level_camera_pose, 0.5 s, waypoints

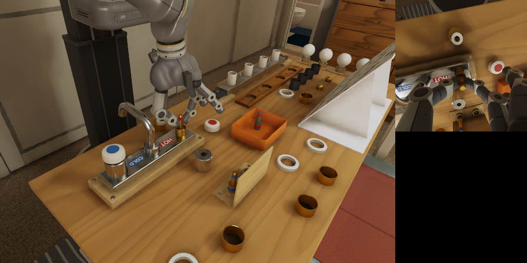R -28 378 561, 10 99 6, 82 -11 56, 6, tips 0 -15 174, 30 95 176, 0 15 178, -30 106 171. Base. Camera 468, 3 60 80, 100 -4 0
R493595390510599506582489556006t500500500i500500500m500500500r500500500 B500500500

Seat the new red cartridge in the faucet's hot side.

R493591390507600504582492556023t500491502i500519489m500508499r500510493
